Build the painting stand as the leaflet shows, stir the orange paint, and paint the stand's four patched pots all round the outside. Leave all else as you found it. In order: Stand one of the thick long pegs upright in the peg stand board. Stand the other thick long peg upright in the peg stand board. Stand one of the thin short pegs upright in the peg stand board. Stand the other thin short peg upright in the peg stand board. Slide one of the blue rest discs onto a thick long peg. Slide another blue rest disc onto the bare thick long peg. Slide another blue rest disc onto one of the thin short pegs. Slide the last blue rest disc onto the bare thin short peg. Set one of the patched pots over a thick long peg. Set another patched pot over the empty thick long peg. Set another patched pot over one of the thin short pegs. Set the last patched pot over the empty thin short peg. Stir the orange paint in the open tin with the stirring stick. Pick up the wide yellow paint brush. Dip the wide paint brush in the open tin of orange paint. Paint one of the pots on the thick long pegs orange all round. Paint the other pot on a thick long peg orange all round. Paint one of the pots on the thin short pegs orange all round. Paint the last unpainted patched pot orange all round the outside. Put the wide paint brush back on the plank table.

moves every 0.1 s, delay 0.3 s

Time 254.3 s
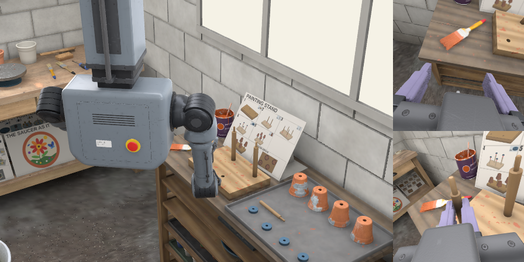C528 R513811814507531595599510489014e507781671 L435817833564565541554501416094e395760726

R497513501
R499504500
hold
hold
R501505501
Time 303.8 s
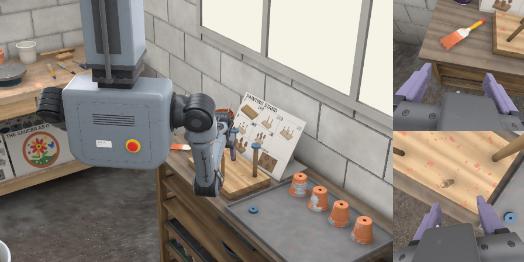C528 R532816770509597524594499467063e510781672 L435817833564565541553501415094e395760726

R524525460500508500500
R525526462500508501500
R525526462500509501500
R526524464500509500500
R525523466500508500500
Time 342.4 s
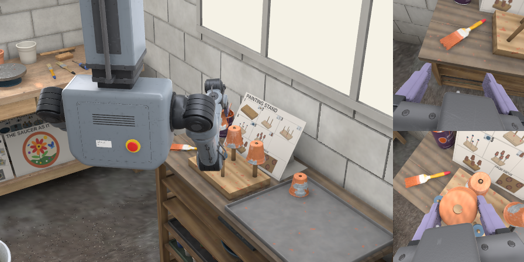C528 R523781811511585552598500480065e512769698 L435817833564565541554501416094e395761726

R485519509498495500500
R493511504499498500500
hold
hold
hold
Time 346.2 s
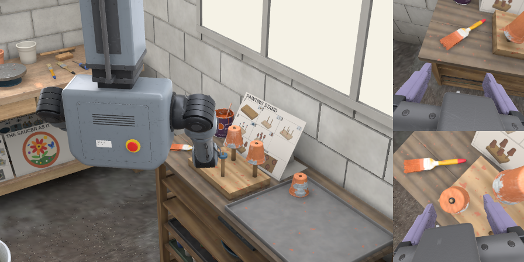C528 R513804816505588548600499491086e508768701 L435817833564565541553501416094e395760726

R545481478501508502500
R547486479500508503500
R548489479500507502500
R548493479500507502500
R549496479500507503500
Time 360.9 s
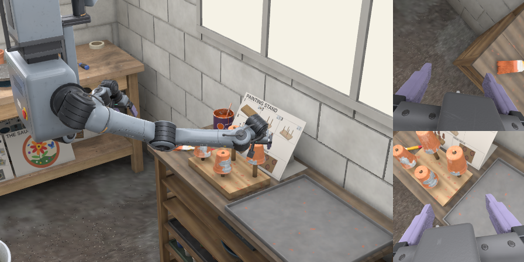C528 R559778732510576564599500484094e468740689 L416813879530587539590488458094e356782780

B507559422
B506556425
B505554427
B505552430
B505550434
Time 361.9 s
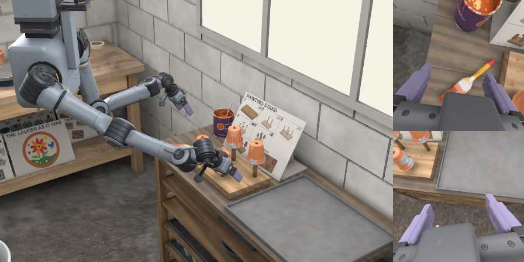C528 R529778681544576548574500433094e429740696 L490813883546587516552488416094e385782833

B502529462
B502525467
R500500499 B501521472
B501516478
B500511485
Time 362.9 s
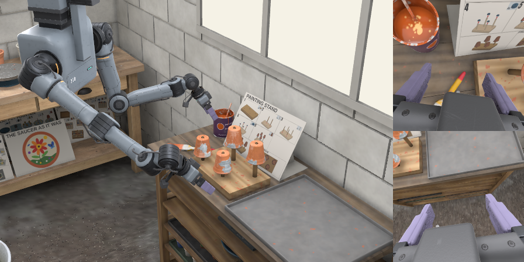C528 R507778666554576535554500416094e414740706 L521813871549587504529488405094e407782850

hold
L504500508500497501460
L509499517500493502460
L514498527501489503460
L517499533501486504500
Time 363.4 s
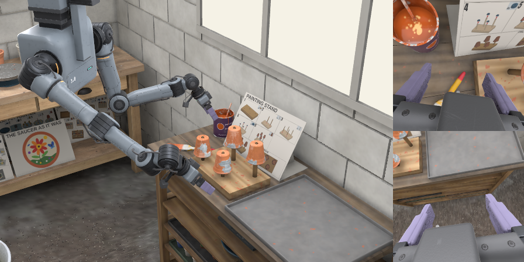C528 R507778666554576535554500416094e414740706 L521813871549587504529488405094e407782850

L520498538501484505460
L521498540501483505461
L521497541501483505500
L520498541500484505500
L520498539500484504500
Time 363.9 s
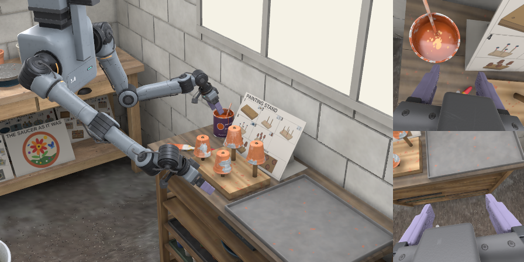C528 R507778666554576535554500416094e414740706 L529813886541590515550492414058e419778862

L518498535501485504500
L513498528501488503500
L509498520500492502500
L504500509500496501500
hold
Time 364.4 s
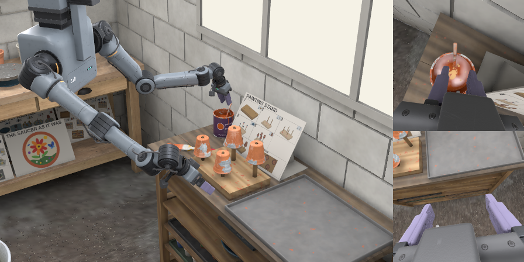C528 R507778666554576535554500416094e414740706 L541812908526593526575498433034e439765873

hold
L500500500
L501501500
L503507502500498500500
L504515505500495500500
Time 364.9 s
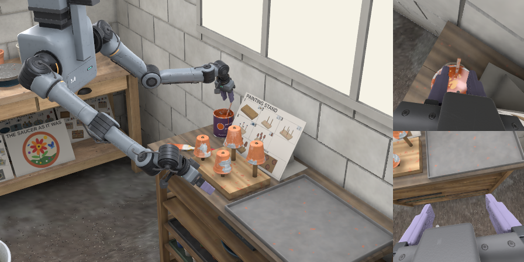C528 R507778666554576535554500416094e414740706 L543812913522593528580500440034e445761874

L505519507501495500500
L505520507501497500500
L504519506500499500500
L504516506
L502510504
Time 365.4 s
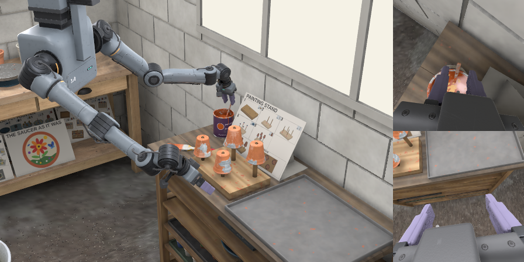C528 R507778666554576535554500416094e414740706 L545817915520593530583500444034e448758874

hold
hold
L500500499500500500466
hold
L500500500
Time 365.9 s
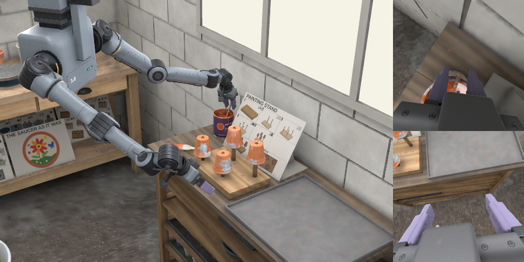C528 R507778666554576535554500416094e414740706 L547824917520593530583500445034e452753874

hold
hold
hold
hold
hold
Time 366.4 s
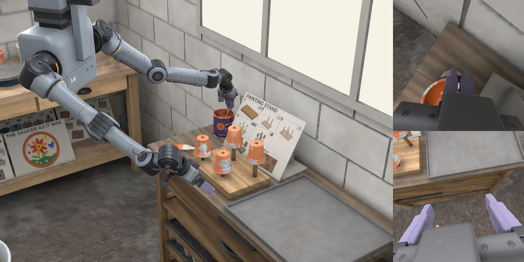C528 R507778666554576535554500416094e414740706 L546824917520593530583500445007e452753874

hold
hold
hold
L496491496507500496500
L492483490513500492500
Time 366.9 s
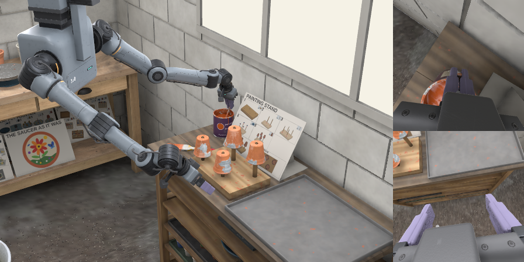C528 R507778666554576535554500416094e414740706 L546824917520593530583500445006e452753874

L489485484515500491500
L491484484515500490500
L491485484515500490500
L489488483515500491500
L488491482515500491500
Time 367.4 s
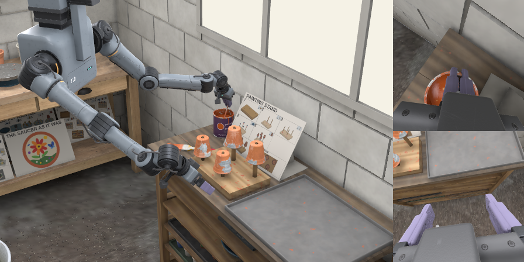C528 R507778666554576535554500416094e414740706 L543819913529585544583501445006e441764873

L488493482515500491500
L488495482515500490500
L491497483514500491500e502498500
L506499490509500495500e512496492
L522499499e518494486
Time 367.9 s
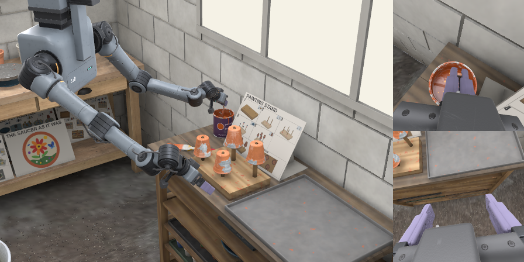C528 R507778666554576535554500416094e414740706 L537812904543563565583500445006e431769879

L525499509e516494490
L519500519e510494499
L507500525
L496499527
L485500522
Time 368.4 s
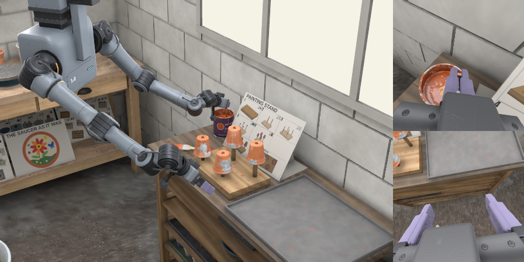C528 R507778666554576535554500416094e414740706 L542811901547550573583501445006e436766875

L477501514
L473501502
L475500491
L483500481
L492500475
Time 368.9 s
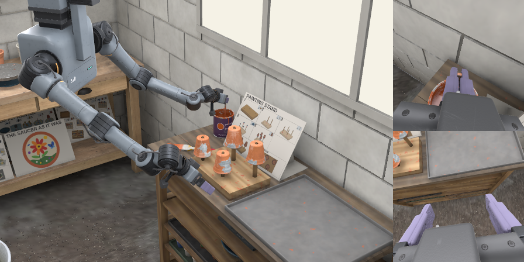C528 R507778666554576535554500416094e414740706 L539811913548550572583500444006e430767883

L504500474
L515500477
L523500487e522495482
L527500497e521493486
L525500510
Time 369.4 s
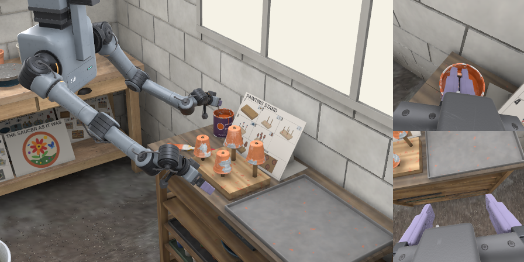C528 R507778666554576535554500416094e414740706 L531812903548550572583500444006e428769882

L518500519
L507500525
L496500527
L485500522
L477500514
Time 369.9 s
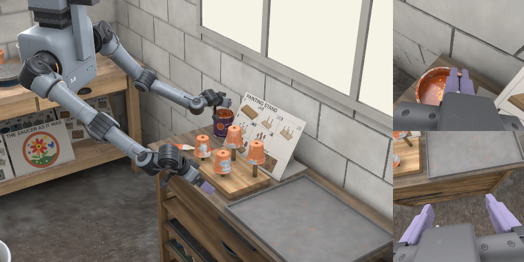C528 R507778666554576535554500416094e414740706 L544812903547550572583501445006e437766875

L473500502
L475500491
L483500481
L492500475e504500495
L504500474e514499487
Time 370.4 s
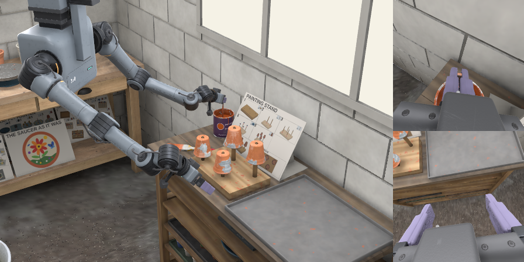C528 R507778666554576535554500416094e414740706 L535811913548550572583500444006e428768885

L515500478e519499480
L523500486e521497479
L527500497e520494483
L525500509e516493491
L518500519
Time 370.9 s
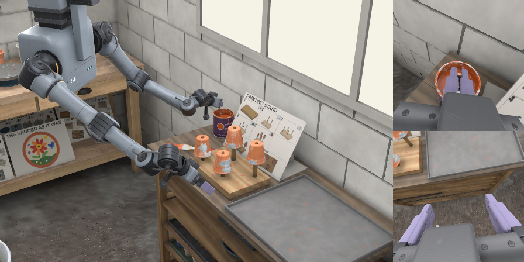C528 R507778666554576535554500416094e414740706 L534812901548550572583501445006e430769880

L507500525
L496500527
L485500522
L477500514
L474500502
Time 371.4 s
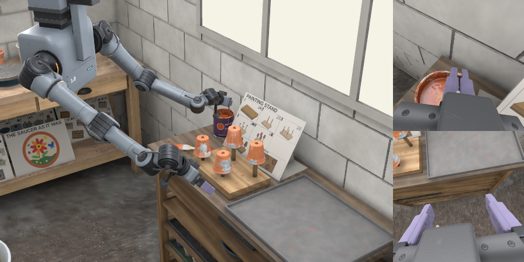C528 R507778666554576535554500416094e414740706 L544812906548550572583501445006e437766876

L475500492
L482500481
L492500475
L505500474e514499486
L515500477e520497482
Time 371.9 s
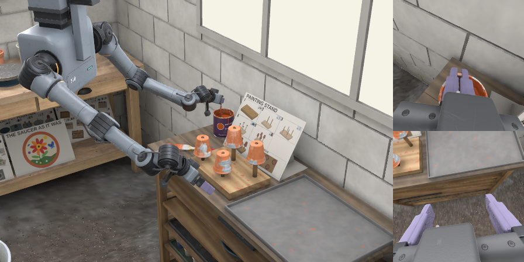C528 R507778666554576535554500416094e414740706 L533811911548550572583500444006e426769885

L523500487e521496481
L527500497e520495483
L524500509e515494491
L518500519
L508500526
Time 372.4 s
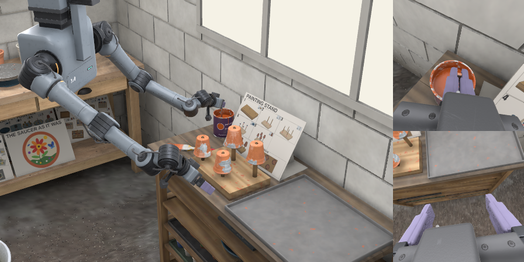C528 R507778666554576535554500416094e414740706 L536812899548550572583501445006e432768878

L497500527
L484500522
L476500514
L473500502
L476500491
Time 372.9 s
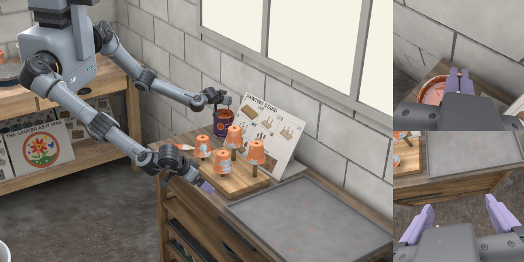C528 R507778666554576535554500416094e414740706 L544812910548550572583501445006e435766878

L483501481
L492500475e504501495
L504500474500499500500e514499487
L513500477
L511500486
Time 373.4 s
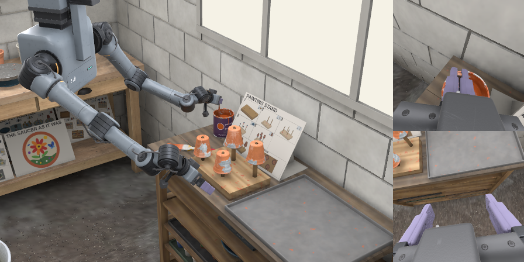C528 R507778666554576535554500416094e414740706 L531812909548550572583500444006e425769885

hold
hold
L500500500
hold
hold
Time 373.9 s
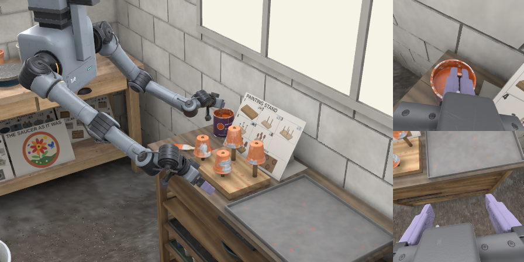C528 R507778666554576535554500416094e414740706 L534812899548550572583500445006e431769879

hold
hold
hold
hold
hold
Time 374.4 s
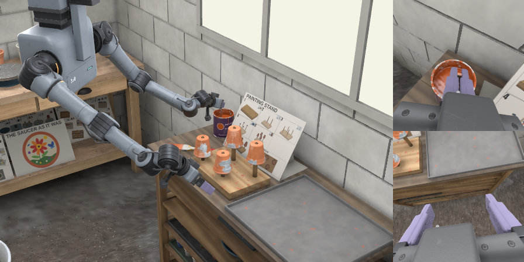C528 R507778666554576535554500416094e414740706 L534812899548550572583500445006e431769879

L512500500
L524500502
L526499509
L519500518
L507500525
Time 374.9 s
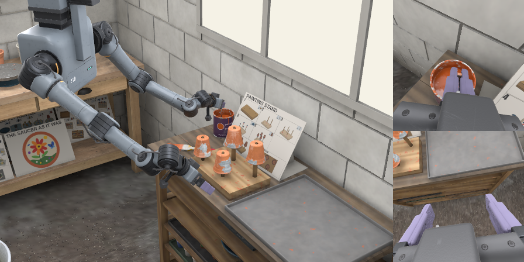C528 R507778666554576535554500416094e414740706 L536812900548550572583501445006e432768878

L496499527
L484500522
L477500514
L474501502e478505518
L475500491
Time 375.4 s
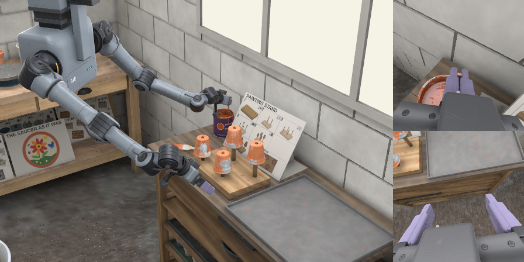C528 R507778666554576535554500416094e414740706 L544811909547550572583500445006e435766878

L482500481
L492500475
L505500474
L515500477
L523500486
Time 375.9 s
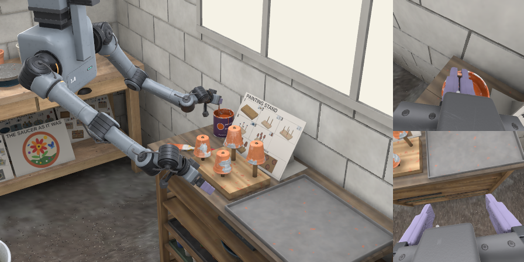C528 R507778666554576535554500416094e414740706 L531812909548550572583500444006e425769885

L527500497
L525500509
L519500519
L507500525
L496499527
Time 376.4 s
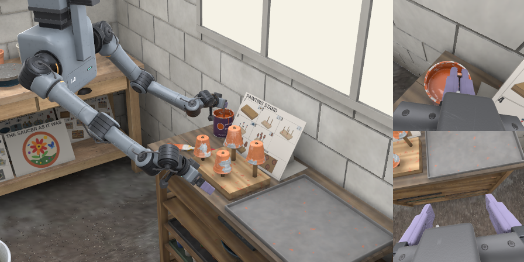C528 R507778666554576535554500416094e414740706 L539812900547550573584501445006e435768875

L484500522e482503522
L477500515e477504523
L474501503
L475500491
L482500480
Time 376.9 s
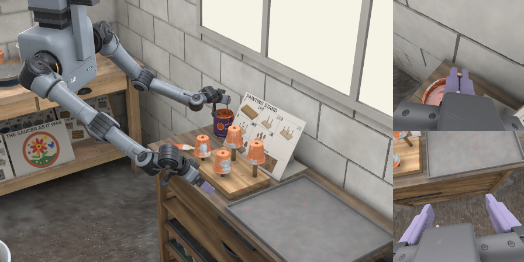C528 R507778666554576535554500416094e414740706 L541811911548550572583500445006e433767880

L492500475
L505500474
L513500477
L510500487
L503500496
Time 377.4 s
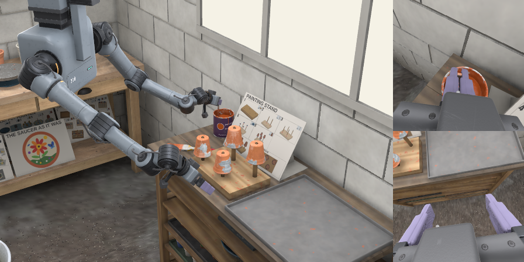C528 R507778666554576535554500416094e414740706 L531811906548550572583500444006e426769884

L500500500
hold
hold
hold
hold
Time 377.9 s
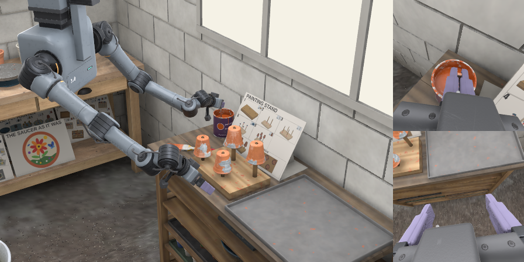C528 R507778666554576535554500416094e414740706 L534812899548550572583500445006e431769878

hold
hold
hold
L512500500
L524500502
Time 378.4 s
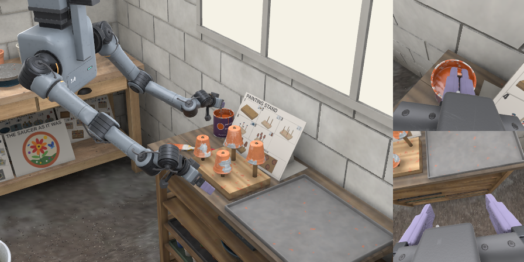C528 R507778666554576535554500416094e414740706 L534811899548550572583500445006e431769878

L526499509
L519500518
L507500525
L496500527
L485500522e482503522
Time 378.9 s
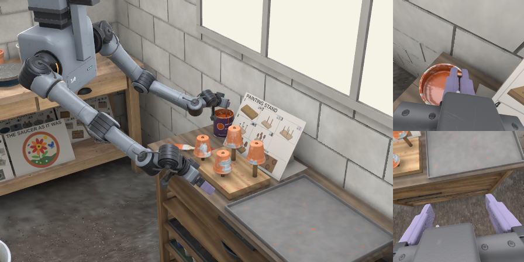C528 R507778666554576535554500416094e414740706 L542811901547550573584501445006e436767874

L477500514
L474501502
L475500491
L482500481
L492500475
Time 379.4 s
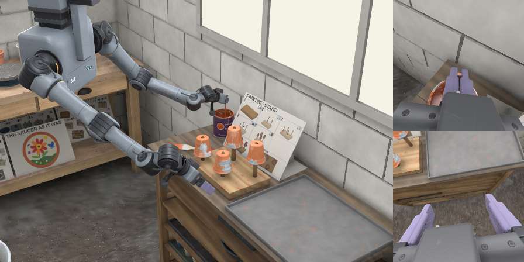C528 R507778666554576535554500416094e414740706 L539811913548550572583500445006e430768883

L504500474
L515500477
L523500487
L527500497
L525500510
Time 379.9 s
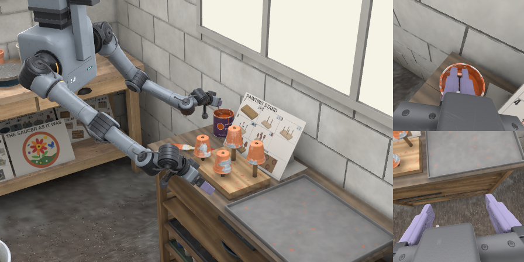C528 R507778666554576535554500416094e414740706 L531812903548550572583500445006e428769882

L519500519
L507500525
L496499527e490500519
L484500522e482503523
L477500514
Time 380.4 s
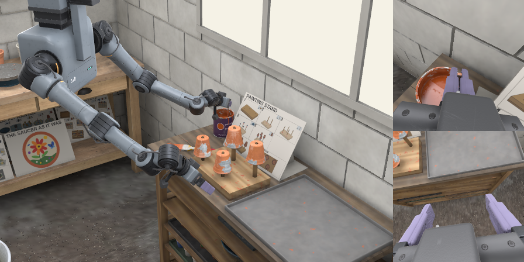C528 R507778666554576535554500416094e414740706 L544812903547550573584500445006e437766874

L474501502
L475500492
L482500481
L492500475
L505500473
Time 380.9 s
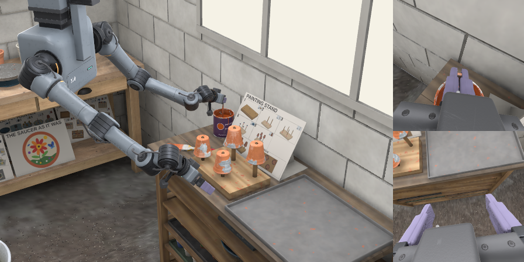C528 R507778666554576535554500416094e414740706 L536812913548550572583500444006e428768884

L513500477
L510499487
L503500496
hold
hold
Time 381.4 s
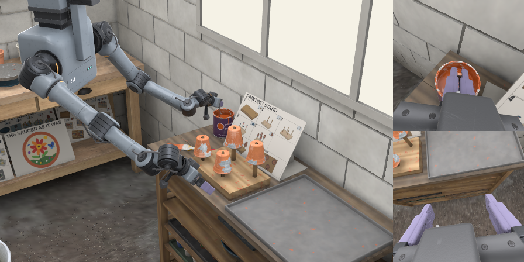C528 R507778666554576535554500416094e414740706 L533811900548550572583500445006e430769879

hold
hold
hold
hold
hold
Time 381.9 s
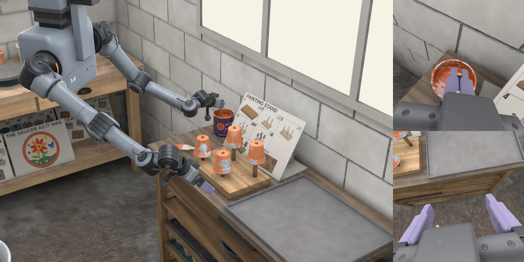C528 R507778666554576535554500416094e414740706 L534811899548550572583500445006e431769878

hold
L513500500
L525500501
L526499509
L518500518
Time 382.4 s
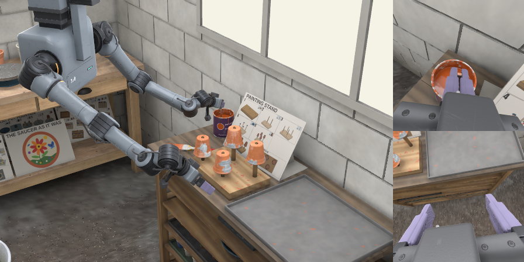C528 R507778666554576535554500416094e414740706 L534811899548550572583500445006e430769878

L507500525
L497500527e491500519
L485500522
L476499514
L473500502
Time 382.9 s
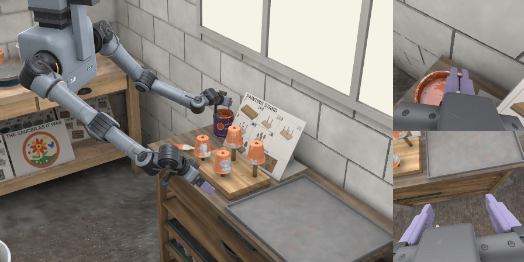C528 R507778666554576535554500416094e414740706 L544812906547550572584500445006e437766875

L475500492
L483501481
L492501474
L504500473
L515500477
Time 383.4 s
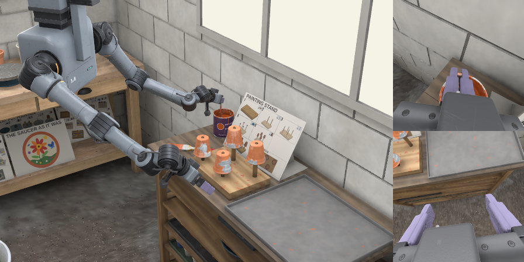C528 R507778666554576535554500416094e414740706 L533811911548550572583500444006e426769885

L524499487
L527500497
L524500510
L518500519
L508499526
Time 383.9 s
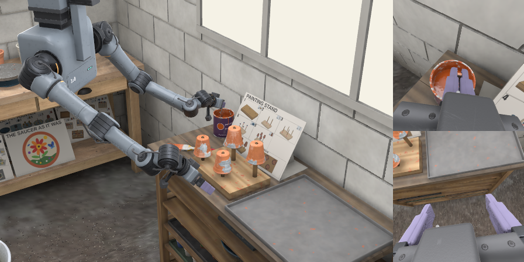C528 R507778666554576535554500416094e414740706 L536812899547550572583501445006e432769876

L497500527e491499519
L484500522
L476500514
L474501501
L476500491
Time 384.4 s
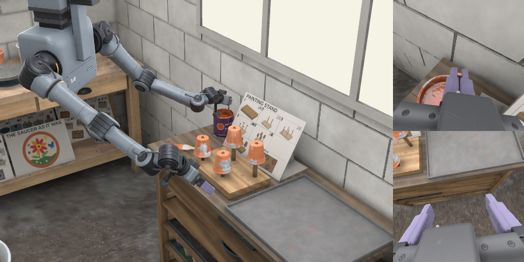C528 R507778666554576535554500416094e414740706 L544812909547550572583500445006e436766878

L482500481
L491500475
L504501474
L514500477
L511499487
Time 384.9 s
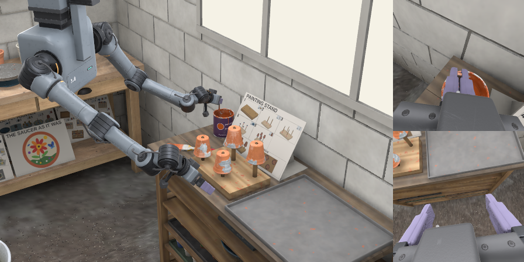C528 R507778666554576535554500416094e414740706 L531811909548550572583500444006e425769885

hold
hold
L500500500
hold
hold
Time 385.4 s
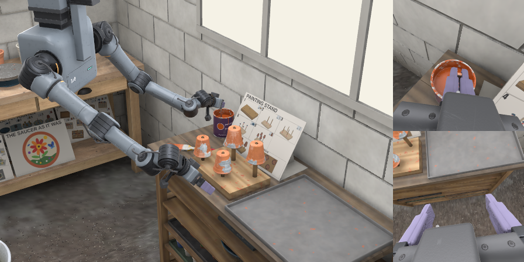C528 R507778666554576535554500416094e414740706 L534811899548550572583500445006e431769878

hold
hold
hold
hold
hold
